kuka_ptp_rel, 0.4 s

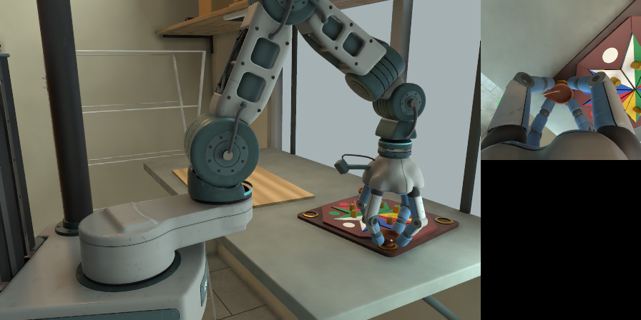R joints -27 19 16 119 0 45 -21, 542 121 39, 0 0 -100, 87 49 0, 40, tips 0 -29 157, 30 0 157, 0 30 157, -30 0 157. Torso joints 585. Base. Camera 175 -570 368, 10 97 -23, 99 -11 -2

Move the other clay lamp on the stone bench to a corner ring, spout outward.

PTP_REL {A1 -0.01, A2 -0.03, A3 0.68, A4 0.31, A5 0.00, A6 -1.00, A7 0.03}
GRIP(25.2)
